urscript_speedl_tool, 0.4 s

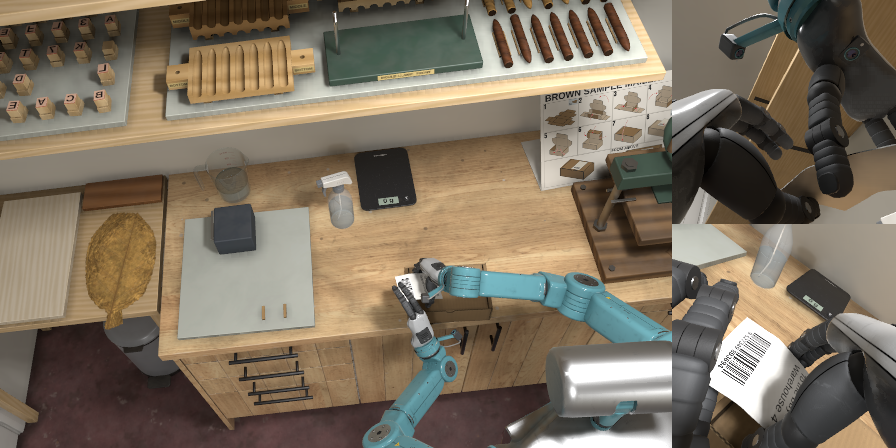R 99 1549 767, -23 97 -9, -23 3 97, 75, tips 15 2 125, 21 92 126, 4 92 125. L 42 1501 735, -48 -12 87, 10 98 18, 52, tips 15 -12 124, 22 -80 125, 4 -79 125. Base. Camera 1676, -7 84 53, 100 8 0

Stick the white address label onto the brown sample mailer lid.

speedl(in_tool([-0.010, 0.004, -0.003, 0.03, 0.00, -0.11]), a=5) # right
rq_move(54) # right
set_thumb([0.000, 0.000, 0.000]) # right
set_index([0.000, 0.000, 0.000]) # right
set_middle([0.000, 0.000, 0.000]) # right
speedl(in_tool([0.009, 0.001, -0.005, 0.00, 0.00, 0.00]), a=5) # left
rq_move(117) # left
set_thumb([0.000, 0.000, 0.000]) # left
set_index([0.000, 0.000, 0.000]) # left
set_middle([0.000, 0.000, 0.000]) # left
set_base([0.000, 0.000, 0.000])
